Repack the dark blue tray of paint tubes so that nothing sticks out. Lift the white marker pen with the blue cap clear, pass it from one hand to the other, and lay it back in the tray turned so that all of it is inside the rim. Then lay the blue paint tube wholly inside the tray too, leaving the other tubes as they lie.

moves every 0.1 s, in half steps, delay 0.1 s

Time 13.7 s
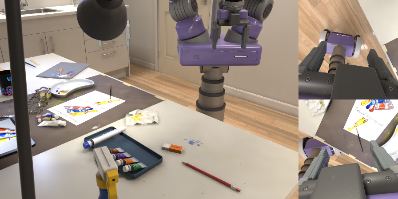C524 R463561512500600500400500504094e497471571 L567562496500600500400500504094e608470550

hold
R500504500 L500504500
R500516500e500516500 L500516500e500516500
R500532500e500534500 L500534500e500534500
R500546500e500544500 L500546500e499544498
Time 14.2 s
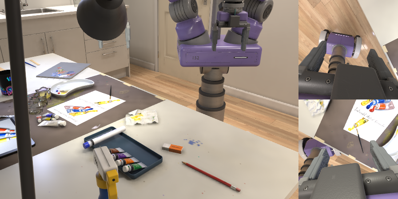C524 R463564512500600500400500504094e497472571 L567564496500600500400500504094e608471549

R500552500e499544496 L500552500e499544496
R500546500e499542498 L500546500e499542498
R500540500e500540500 L500540500e500540500
R500540500e500540500 L500538500e500540500
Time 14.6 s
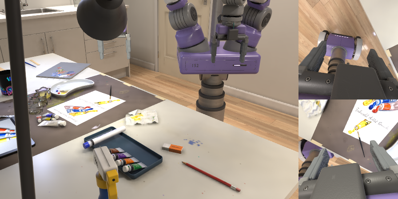C524 R463574512500600500400500504094e497482570 L567575496500600500400500504094e608481549

R500538500e500540500 L500538500e501540502
R500540500e500540500 L500540500e500540500
R500536500e501538502 L500536500e501538502
R500524500e501534504 L500524500e503534503
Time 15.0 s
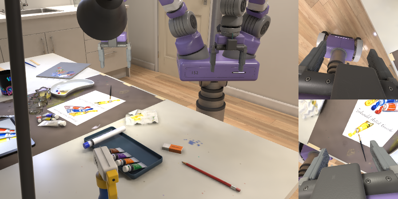C524 R463583512500600500400500504094e497491570 L567584496500600500400500504094e608490549

Le503518503
hold
hold
hold
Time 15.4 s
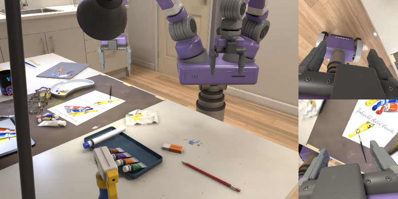C524 R463585512500600500400500504094e498496571 L567586496500600500400500504094e608494550

hold
R500504473494508502460
R501508443489516506460
R500514416483524507460
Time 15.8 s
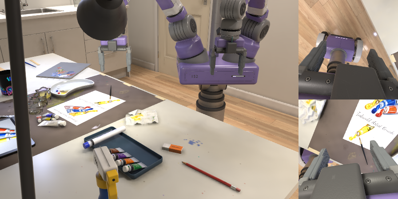C524 R463586508499600497400499508094e497496570 L567586496500600500400500504094e608494549

R498514402480528509500
R498514396478530511461
R498512394478532511500
R498512394478532511500
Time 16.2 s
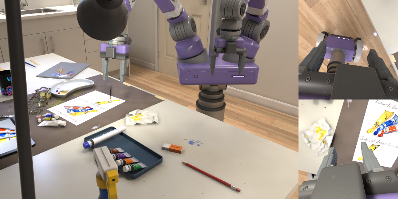C524 R463589486490598484405495530048e498501560 L567586496500600500400500504094e608494550

R498514394478530511500
R498514394478530511500
R498512394478532509500
R498512394476532510500
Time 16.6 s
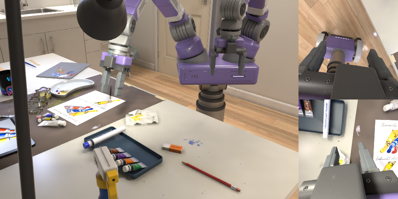C524 R462592463477593473415495553045e502509546 L567586496500600500400500504094e608494550

R497512398478530511500
R497514411480528510500
R494518428482524510500
R494530454489514506500
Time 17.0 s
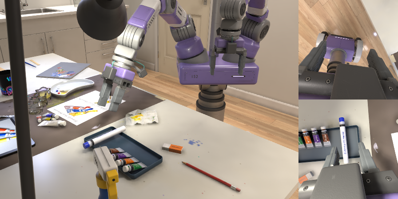C524 R462595442464587465429499571045e509523531 L567586496500600500400500504094e608494550

R495538477
R495526491
R499508496
hold
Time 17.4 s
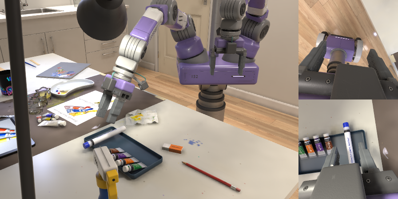C524 R461600437461585464432500574045e510533526 L567586496500600500400500504094e608494550

hold
R497518499
R495536497
R492548496
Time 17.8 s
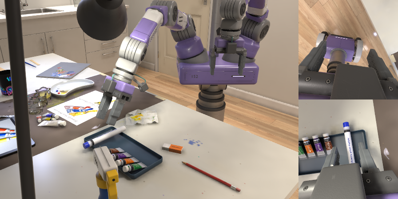C524 R461603437461585464432500573045e510534525 L567586496500600500400500504094e608494549

R492548496
R496538495
R497526497
R497520499
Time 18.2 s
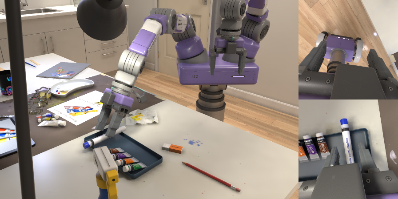C524 R459612436461585464432500574045e509541523 L567586496500600500400500504094e608494549

R497516499
R499510498
hold
hold
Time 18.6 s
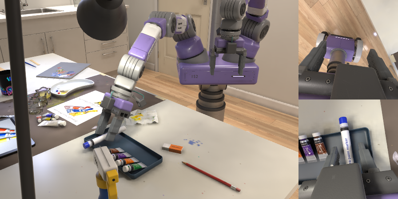C524 R459615436461585464432500574045e509543523 L567586496500600500400500504094e608494549

hold
R500498500500500500467
hold
hold
hold
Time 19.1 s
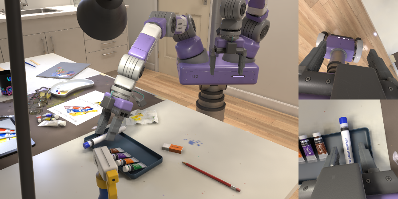C524 R459615436461585464432500574043e509543523 L567586496500600500400500504094e608494549

hold
hold
hold
hold
R500500500500500500495
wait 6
R500472500 L498502488493508504460
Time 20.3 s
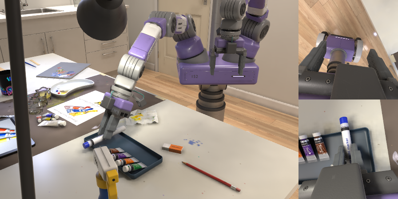C524 R459615436461585464432500574016e509543523 L567586496500600500400500504094e608494549

R504444501 L495506477485518507460
R522432510 L492508469478528511460
R543440518 L489508459473534515500
R569460526500502500500 L490508455471534515460
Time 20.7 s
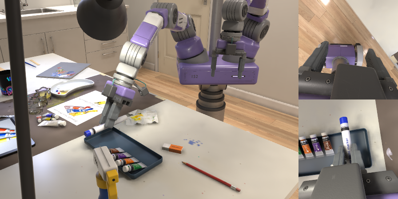C524 R462604437461585464432500573016e510536525 L566587490492599488402495521078e610494549

R589486537500506500500 L490508457471536515474
R597498542501508502500 L489508457471536515500
R599500542500508500500 L487508458469534516500
R601502541502506499500 L487508458469536516500
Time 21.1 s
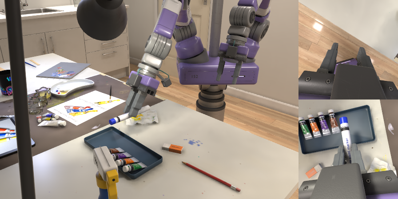C524 R482600445459584465435500576016e524519529 L563589480475593471413492548045e616494547

R597506541502506499500 L487506458471536515500
R586522533500506500500 L487508460471534515500
R567540527500504500500 L488506462473534515500
R539552517502502499500 L490504470478528511500
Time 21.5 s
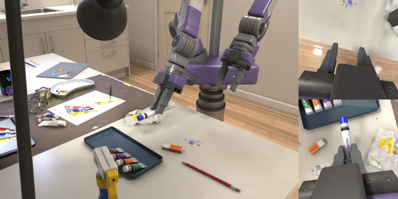C524 R502603453458584467438501579016e540511532 L560591471456581461430496571045e625498541

R514550506 L493502479484518509500
R503532501 L494500489491510505500
hold
R500500500
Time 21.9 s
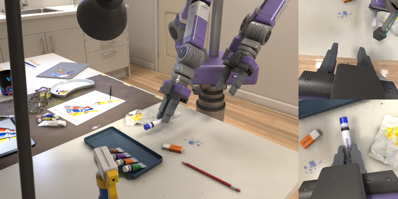C524 R506612454458585468439500579016e546515530 L559591467447574459439500579045e633504535

R500500500
R500504500
R502514499
R503526501
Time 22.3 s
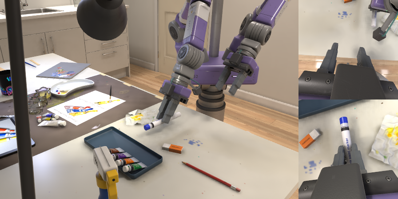C524 R506613454458585468439500579016e546515530 L559591467447574459439500579045e633505535

R502528499
R500522500
R500516500
R499512498
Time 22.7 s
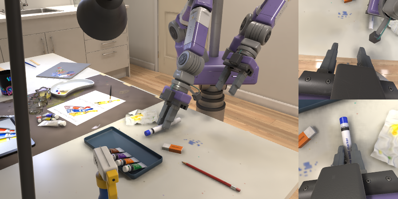C524 R506618454458585468439500579016e547519528 L559591467447574459439500579045e633505535

R499508498
hold
hold
hold
R500500500500500500529
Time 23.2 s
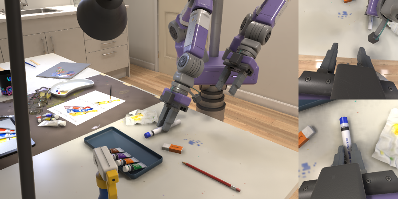C524 R506619454458585468439500579016e547520527 L559591467447574459439500579045e633504535

hold
hold
hold
hold
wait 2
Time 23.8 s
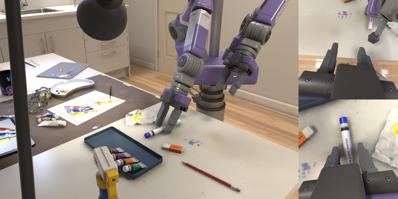C524 R506619454458585468439500579046e547520527 L559591467447574459439500579045e633505535

hold
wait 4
R498486501
R498460501
R497442503504492499500
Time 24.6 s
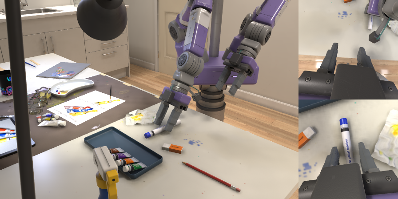C524 R505617454458585468439500579045e547519527 L559591467447574459439500579045e633505535

R491440505510480497500
R486452509519462494500
R488468508529442491500
R488474510534428489500
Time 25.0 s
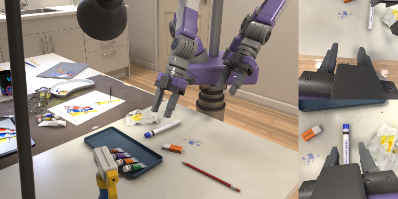C524 R504605456468590469423495563045e536510533 L559591467447574459439500579045e633505535

R487474512536422488500
R486472515536420488500 L492504501
R485474518538422488500 L477510499
R483474518532422488500 L457516497
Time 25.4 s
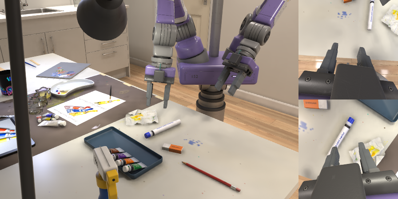C524 R501599459491598483401492508045e514511537 L558592468447574459439500579045e633505535

R482476516522420484500 L439522494
R482474516507420483500 L429524495
R483476514491420478500 L425526496
R485472513481420474500 L425526495
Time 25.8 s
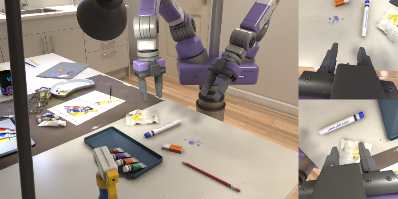C524 R497594462509599494414505449045e504517537 L544597466447574460439500579045e621508532

R484474516479420473500 L427526494
R484474516479420473500 L429526495
R486476515479420473500 L429524495
R488480514481428474500 L440522496
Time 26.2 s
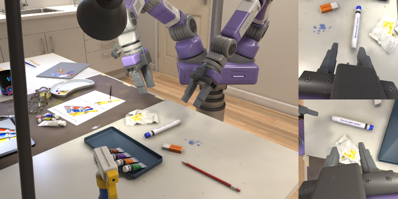C524 R493587466534594492460506409045e493521542 L528603465447575460439500579045e605514530

R490484514485444480500 L455516497
R495490510490466488500 L474510498
R499496504496486495500
hold
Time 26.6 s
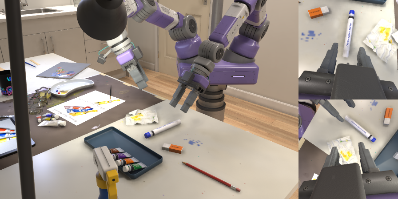C524 R491584468547588498495500400045e489529540 L519606465447574459439500579045e596519530

hold
R500500500 L500500500
L497512499
L494534494
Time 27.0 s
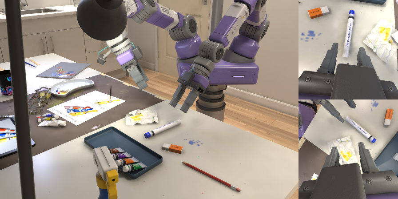C524 R492584468548588498496500400045e489530540 L519606465447574459439500579045e596519530

L491550492
L491548492
L494538495498500501500
L497528497
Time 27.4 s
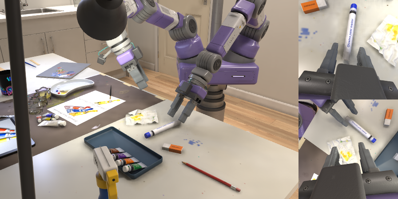C524 R492584468548588498496500400045e489530540 L517616463447574459439500579045e593526527

L497518499
hold
hold
hold
L500500500500500500467
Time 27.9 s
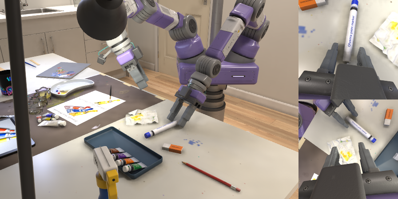C524 R492584468547588498495500400045e489530540 L517619463447574459439500579045e592529526

hold
hold
hold
hold
hold
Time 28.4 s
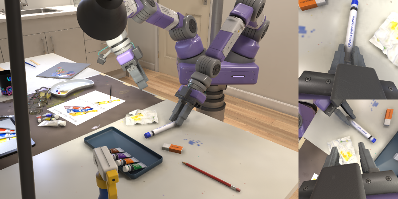C524 R492584468547588498495500400045e489530540 L517619463447574459439500579017e592529526

hold
hold
L500500500500500500495
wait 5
R504502499 L505480503
R508504498 L508458506502502499500
R511502496 L510448505502508499500
